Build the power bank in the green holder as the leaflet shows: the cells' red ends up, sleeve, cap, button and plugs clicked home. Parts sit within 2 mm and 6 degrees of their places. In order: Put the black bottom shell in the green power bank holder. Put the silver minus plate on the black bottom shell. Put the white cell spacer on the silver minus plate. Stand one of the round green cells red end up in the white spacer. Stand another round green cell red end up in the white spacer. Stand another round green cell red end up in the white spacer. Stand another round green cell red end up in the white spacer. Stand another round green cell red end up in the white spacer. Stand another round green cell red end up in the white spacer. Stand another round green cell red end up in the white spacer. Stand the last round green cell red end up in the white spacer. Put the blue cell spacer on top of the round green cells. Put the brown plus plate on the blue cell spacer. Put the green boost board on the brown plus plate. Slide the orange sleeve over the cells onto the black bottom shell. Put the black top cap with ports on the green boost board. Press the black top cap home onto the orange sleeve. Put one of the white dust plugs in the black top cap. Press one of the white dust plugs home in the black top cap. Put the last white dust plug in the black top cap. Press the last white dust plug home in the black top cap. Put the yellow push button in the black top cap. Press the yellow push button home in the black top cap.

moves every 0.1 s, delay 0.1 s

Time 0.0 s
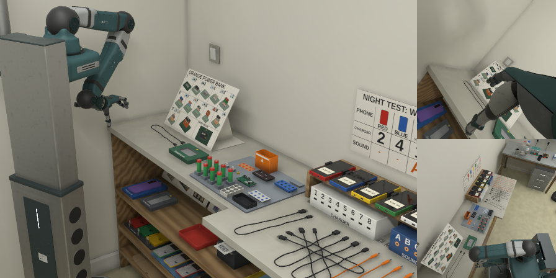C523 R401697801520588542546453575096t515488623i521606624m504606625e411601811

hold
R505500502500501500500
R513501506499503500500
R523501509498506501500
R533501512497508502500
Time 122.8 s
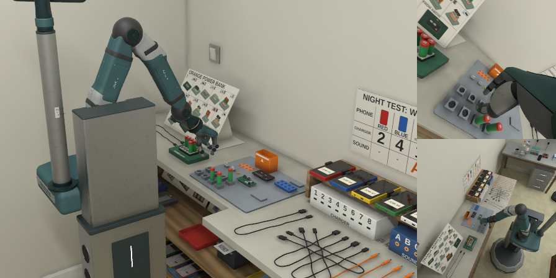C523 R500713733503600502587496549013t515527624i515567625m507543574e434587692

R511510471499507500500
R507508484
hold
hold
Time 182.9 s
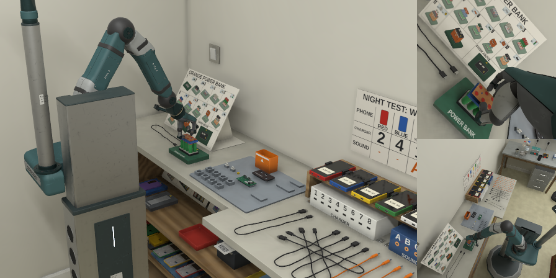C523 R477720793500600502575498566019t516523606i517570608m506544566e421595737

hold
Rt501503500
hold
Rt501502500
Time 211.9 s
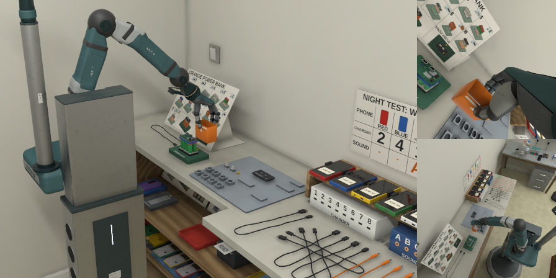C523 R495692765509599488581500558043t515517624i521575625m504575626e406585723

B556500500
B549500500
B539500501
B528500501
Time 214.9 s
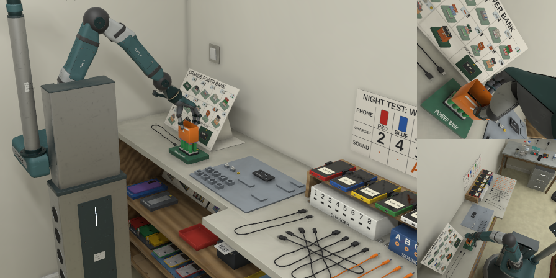C523 R478705792508599488582500558043t515517624i521575625m504575626e396589753

R500511500
R500514500
R500514500
R500514500
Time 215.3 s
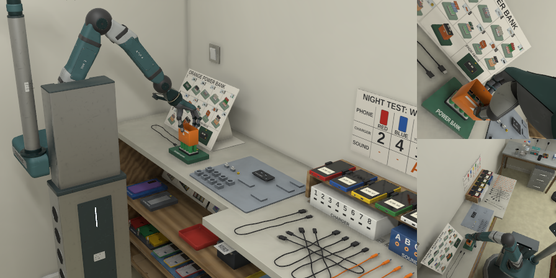C523 R478709792508599488582500558043t515517624i521575625m504575626e399590754

R500514500
R500514500
R500512500
R499507500
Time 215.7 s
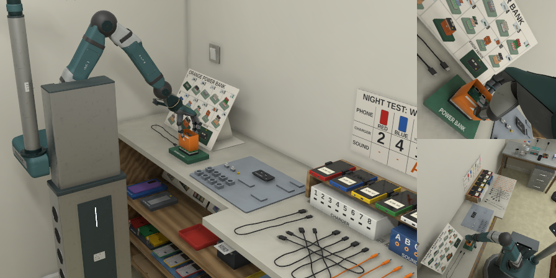C523 R478715792508599488582500558043t515517624i521575625m504575626e403592756

hold
hold
R500500500
Rt501520496i500487497m501492497
Rt502532491i500479495m501488496
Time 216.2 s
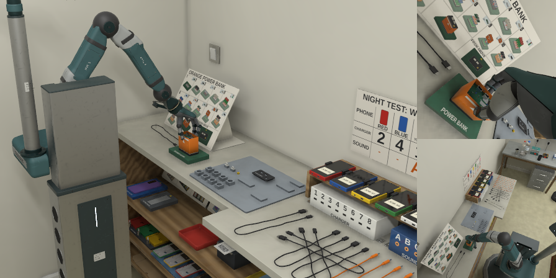C523 R478717792508599488582500558043t515517624i521575625m504575626e404593757

Rt503537488i499476493m501486495
Rt503538488
Ri499476494
hold
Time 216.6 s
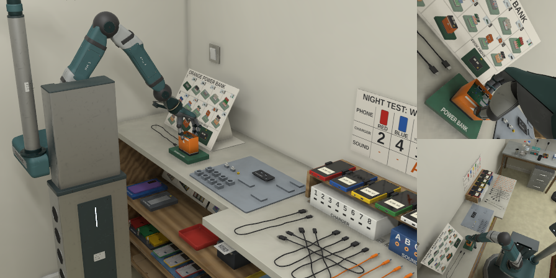C523 R478717792508599488582500558042t515518624i521574625m504575625e404593757

hold
R500503500
R500506500
R500507500
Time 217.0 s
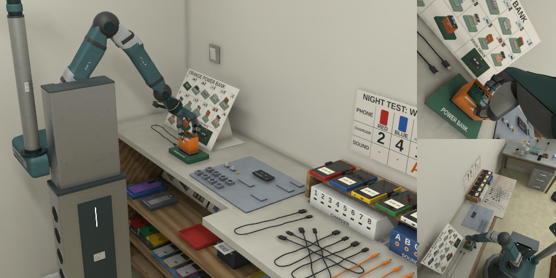C523 R478717792508599488582500558042t515518624i522574625m505575625e405593757

R500509500
R500512500
R499514500
hold
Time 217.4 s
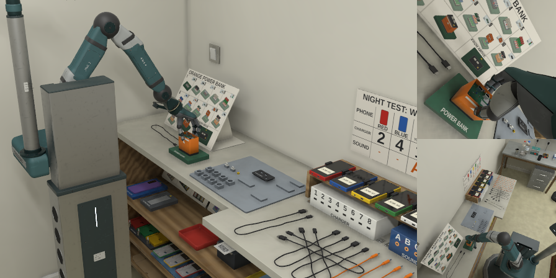C523 R478717792509599488582500558042t514518624i521574625m505575625e405594757

hold
R499509500
R499505500
R499501500
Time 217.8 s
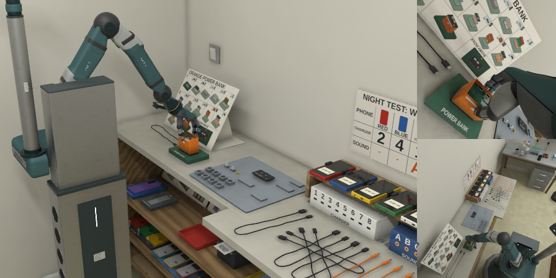C523 R478717792509599488582500558042t514518624i521574625m505575624e405594757

R499498500
R500498500i499475493m500487497
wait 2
R500500500
R500501500
hold
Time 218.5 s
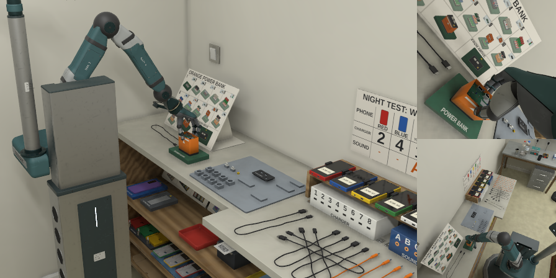C523 R478717792508599488582500558042t514518624i522574625m504575625e405593757

hold
R500501500t502520496i499487497m500493498
Rt500501500i500499500m500499500
Rt500498500i500502500m500502500
Rt500496500i500504500m500504500
Rt500493500i500507500m500508500
Rt501495500i500507500
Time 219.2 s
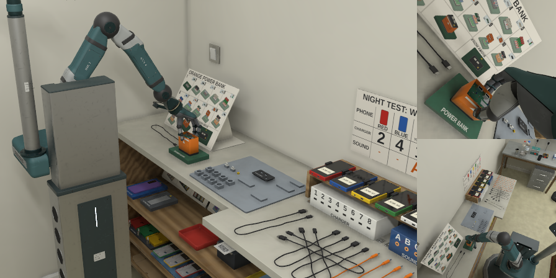C523 R478717792508599488582500558049t514514624i522577626m504578625e405593757

Rt501498500i500503500m500502500
Rt500501500
R500496500t500502500
R500488500
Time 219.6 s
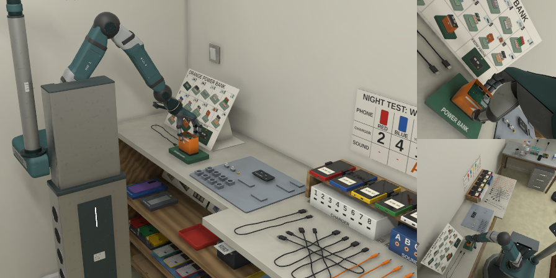C523 R478717792508599488582500558056t515511624i522582626m504582625e405593757

R499482500
R499481500
R500486500
R501493500
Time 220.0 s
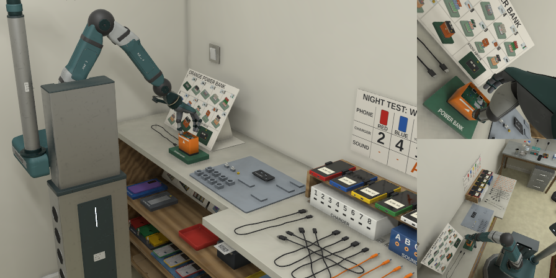C523 R478710792509599488581500558055t515512624i522582626m504582625e400591755

hold
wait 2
Rt500498500i499503500m500495498
Rt500490501i497511501m500482489
Rt500482500i495519500m501469472
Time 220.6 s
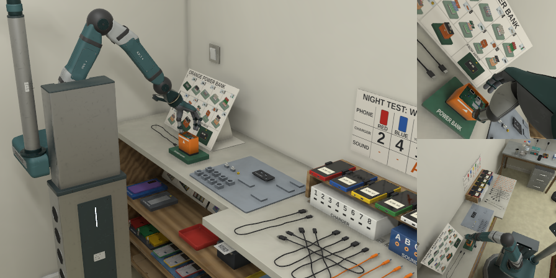C523 R478709792508599488582500558055t515512624i521582626m504581625e399590754

Rt500479498i495518498m502470459
Rt500485498i496512497m503481466
Ri498505498
Rm500498493
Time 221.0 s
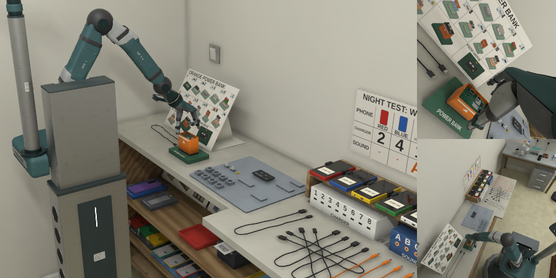C523 R478709792508599488582500558068t515490624i516602625m506545585e399590754

Rm500500494
hold
hold
hold
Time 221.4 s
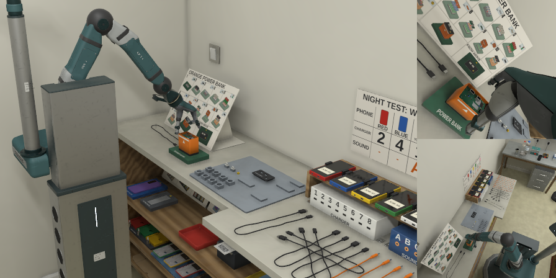C523 R478709792508599488582500558071t515488623i515604624m506544576e399590754

R500499500t500502501i500498501
R500493500t500515501i500487501
R500488500t500516501
R499486500t500512500i500489496
R500488500t500507496i500490488
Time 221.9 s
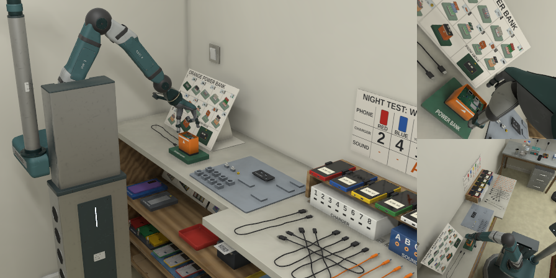C523 R478706792508599488582500558053t515500625i515592626m506544574e398589754

R500493500t501509489i501489483
Rt501511485i500494491
Rt500506496i500500502m500500499
R500500500t499500497i500499497m500499500
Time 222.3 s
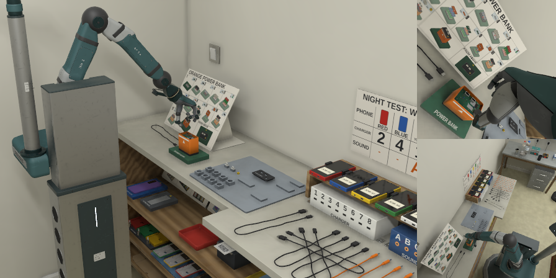C523 R478703792508599488581500558034t516512615i516579611m506544574e395588753

Rt499500497i500499498m500499500
Rt500503495i500497497m500500499 B496500500
Rt500502495i500500498m500501500 B488500500
Rt500500501i500499499 B479500500
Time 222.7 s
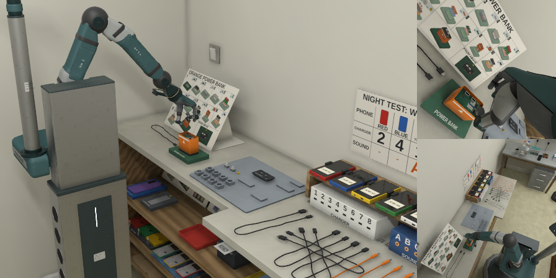C523 R478703792508599488581500558031t515515610i515579610m506543574e396588752

Rt500499498i500501498m500500501 B470500500
B462500499
B455500499
Rt500500499i500500499 B449500499
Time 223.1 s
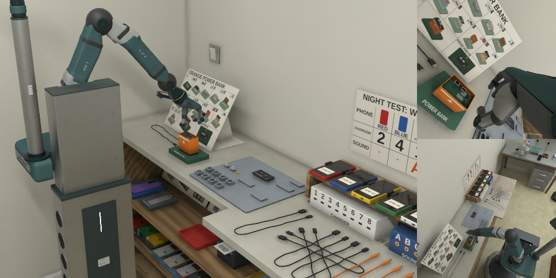C523 R485703781508599488582500558031t516515608i516578608m506544574e403588742

B443500500
B438500500
B434500500
B431500499
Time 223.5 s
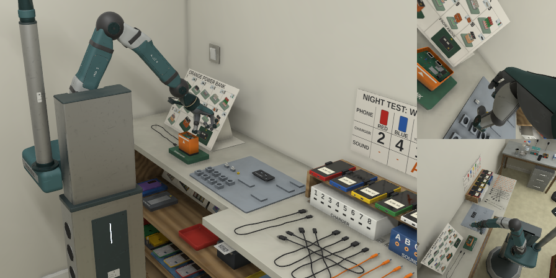C523 R498703761508599488582500558031t516515607i516578607m506544575e416588722

B430500499
B430500499
B430500500
B431500500
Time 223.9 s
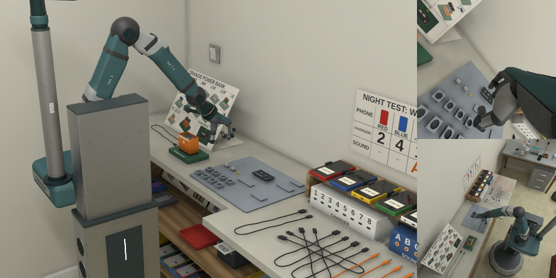C523 R515703736508599488582500558031t516515607i516578607m506544575e433588697

B434500500
B438500499
B443500499
B449500499
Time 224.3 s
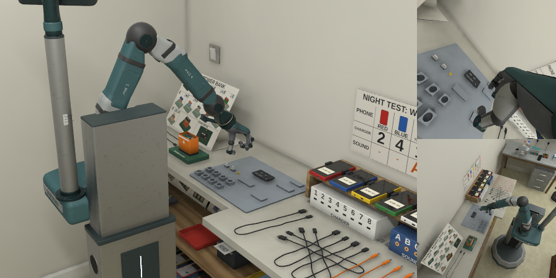C523 R531703712508599488582500558031t516515607i516578607m506544575e449588673

B456500500
B463500500
B471500500
B480500500
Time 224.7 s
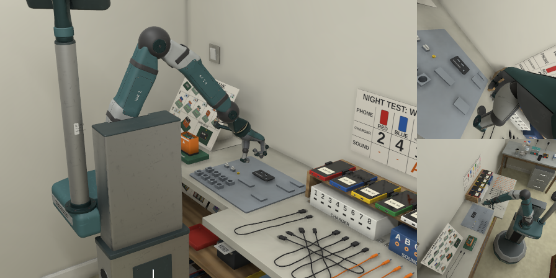C523 R542703695508599488582500558031t516515607i516578607m506544575e459588656

B489500500
hold
hold
hold
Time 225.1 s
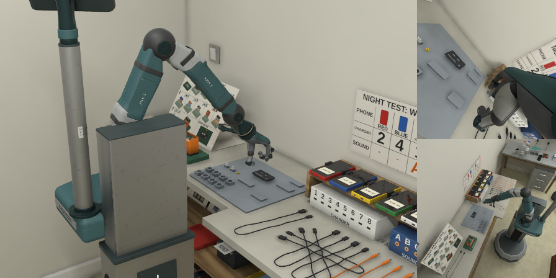C523 R545703690508599488582500557031t516515607i516578607m506544575e463588652

hold
R502507511501499500500
R505514523501497501500
R508521534501496501500
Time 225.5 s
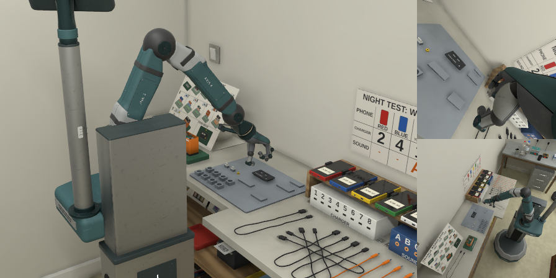C523 R545704692508599488581500558031t516515607i516578607m506544575e464589653

R508525540502496501500
R507526543502496501500
R507526544502496501500
R508526545502496501500
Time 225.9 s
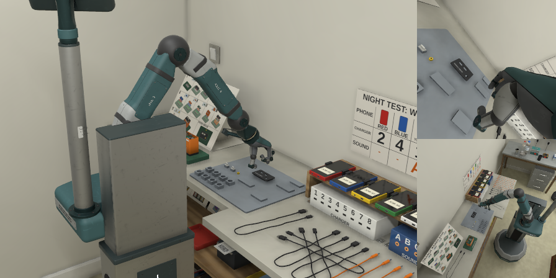C523 R549714708507599490578501563031t516515607i516578607m506544575e474596662

R508526544502497501500
R508526544502497501500
R507526542502497501500
R505524532
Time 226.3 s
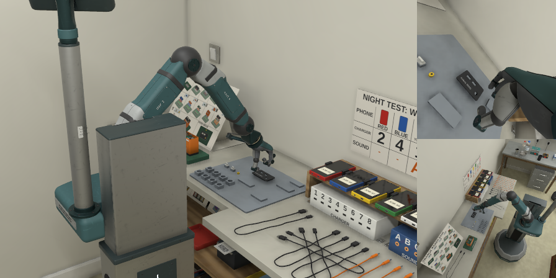C523 R553726726505600493575501567031t516515607i516578607m506544575e482608674

R503521519502499500500
R501512509
hold
R499500501
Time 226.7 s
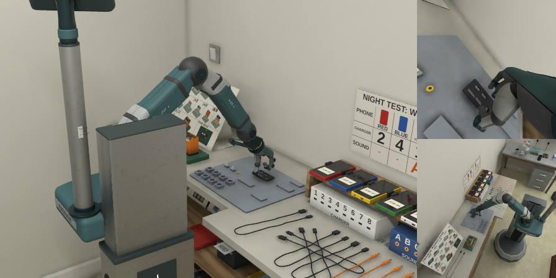C523 R554734736504600494573501568031t516515607i516578607m506544575e486616680

R499500500
R500501500
R500505499
R500509499500500499500
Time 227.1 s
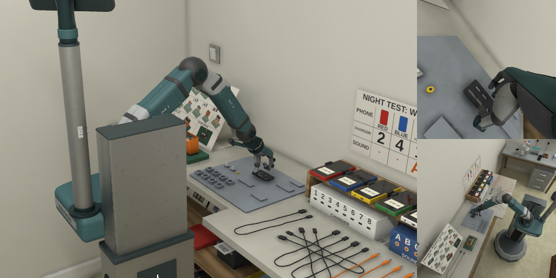C523 R554735736504600495573500568031t516515607i516578607m506544575e486616680

R501509499
R501507500
R500504500
hold
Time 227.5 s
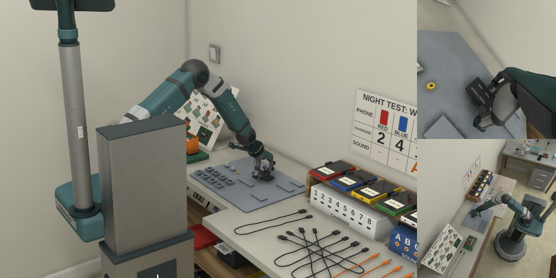C523 R555738736505600495573500568031t516515607i516578607m506544575e488619681

hold
hold
Rt501505499i501495500
hold
Rt500503499i500498500
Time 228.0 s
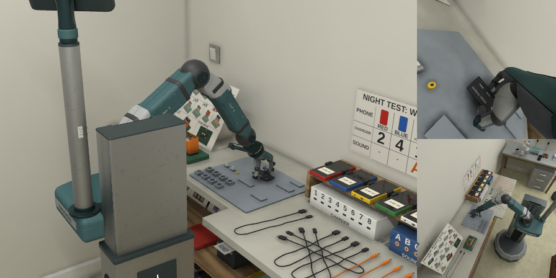C523 R554738736505600495573500568030t516516607i516578607m506544575e488619681

Rt500501500m500500499
Rt500503500i500497499m500500497
Rt500502500
Rt500504499i501495499m500500497
Rm500500497
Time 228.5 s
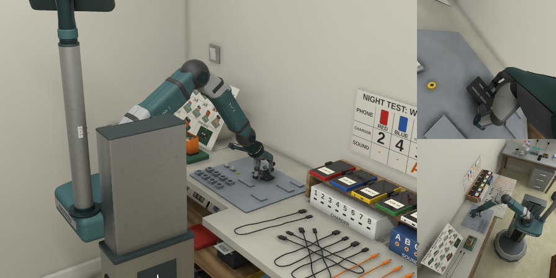C523 R554738736505600495573500568027t516518607i516576607m506544572e488619681

Rm500500497
Rm500500497
hold
R500498500
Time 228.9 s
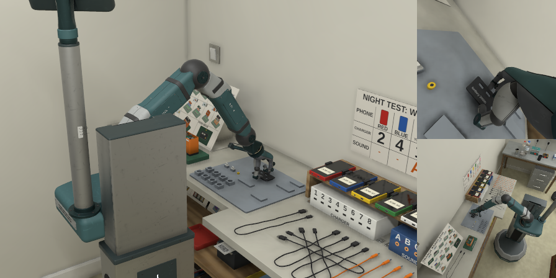C523 R554738736505600495573500568027t516518607i516576607m506544569e488619681

R500494500
R496489497
R490484492
R483479486
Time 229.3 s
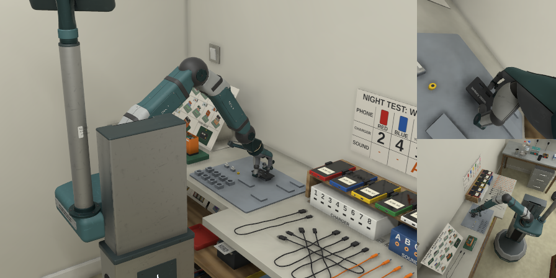C523 R553735735505600495573500568026t516518607i517576607m506544568e487617680

R476475481501501499500
R472472477
R470472475
R469472475500500500500
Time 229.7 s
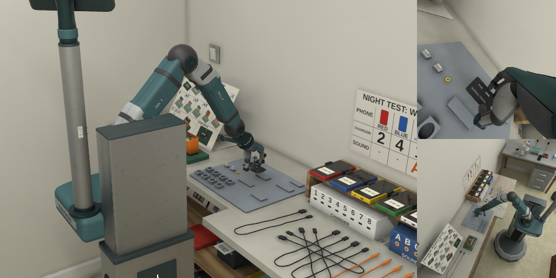C523 R543724726507600496574498568026t516519606i517576607m506544568e478605674

R470473475
R473476478500500500500
R479481483500501500500
R487488489
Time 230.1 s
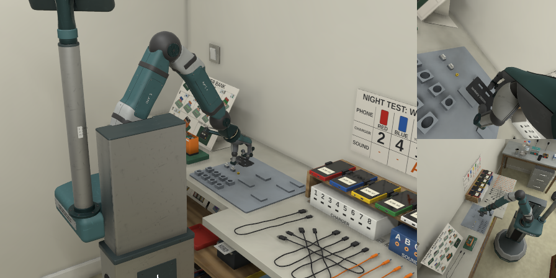C523 R531713716508600497574496567026t516519606i517575607m506544568e466593664

R495495495
R499499499
hold
hold
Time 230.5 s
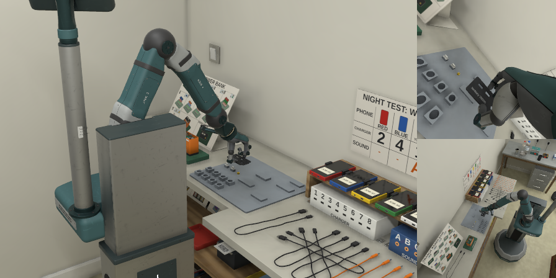C523 R528711714507600497574497567026t516519606i517575607m506544568e462590661

B502500500
B509500500
B520500500
B531500499
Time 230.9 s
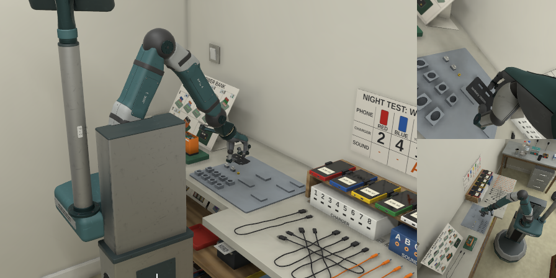C523 R527711716507600497574497567026t516519606i517575607m506544568e461590662

B540500499
B548500499
B556500500
B561500499
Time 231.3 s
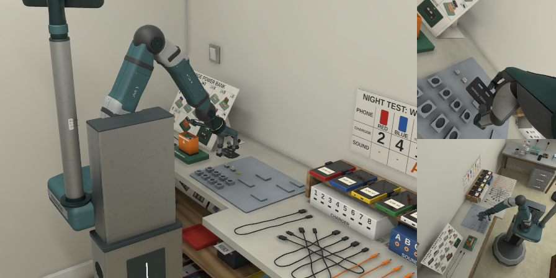C523 R517711731507600497574497567026t516519606i517575607m506544568e452590676

B565500499
B567500499
B568500499
B568500499
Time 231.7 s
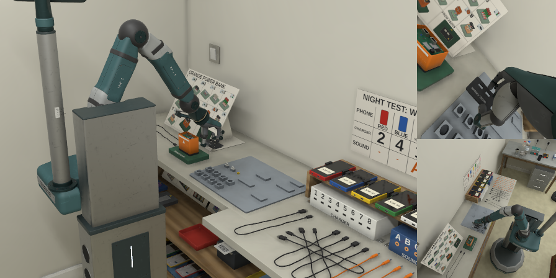C523 R502711755507600497574497567026t516519606i517575607m506544568e437590699

B565500499
B560500499
B553500499
B546500500
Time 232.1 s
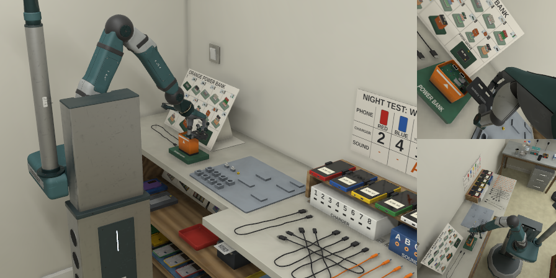C523 R487711778507600497575497566026t516519606i517575607m506544568e422590722

B538500500
B528500500
B517500500
hold
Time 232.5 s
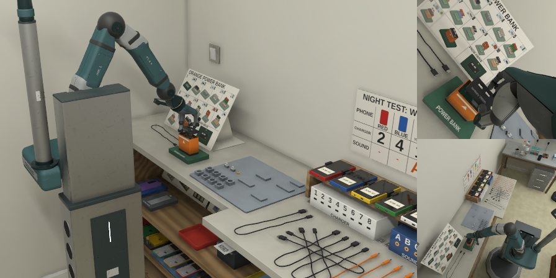C523 R479711790507600497575497566026t516519606i517575607m506544568e413590736

hold
hold
hold
hold
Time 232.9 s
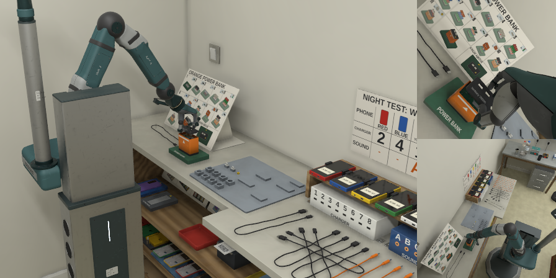C523 R479711790507600497575497566026t516519606i517575607m506544568e412590738

hold
hold
R498507501501501501500
R497512502
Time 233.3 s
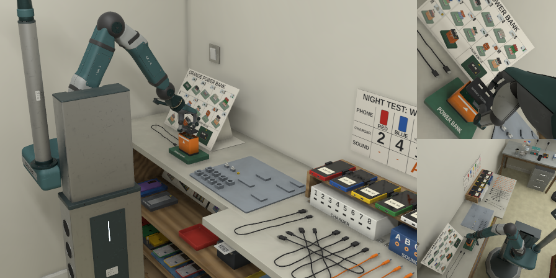C523 R479711790507600497575497566026t516519606i517575607m506544568e412590738

R498510501
hold
hold
hold
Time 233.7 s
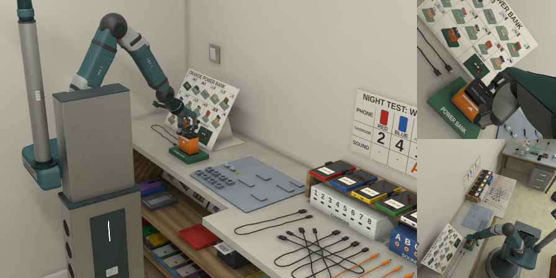C523 R478715791506600498575497566026t516519606i517575607m506544568e414591739

R501503500500500499500
R501506500501499498500
R500507500
R500506500t501503500
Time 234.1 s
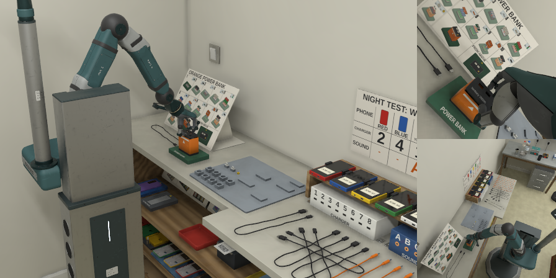C523 R478716791508600498575495566026t516519606i517575607m506544568e415592740

R500504500500500499500
hold
R500501500500500500500
hold
Rt501502500i500497499
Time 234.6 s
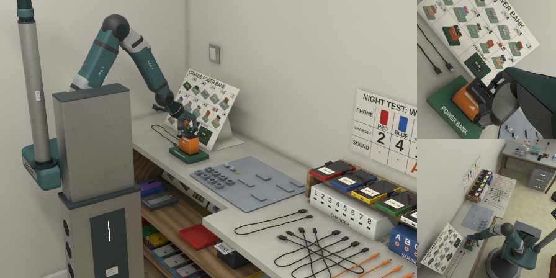C523 R478717791509600498575495566026t516519606i516576608m506544568e416593741

Rt500501500i500499500
Rt499499500i500501500
Rt499497501i500503500
hold
Rt500498500
Rm500500501
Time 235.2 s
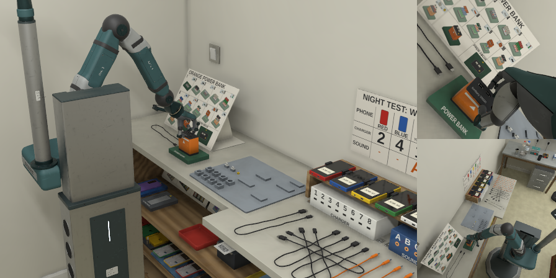C523 R478718791509600498575495566030t515516607i516578608m506544568e416593741

R500496499m500500504
R500493500m500500505
Rm500500504
R500498500m500500503
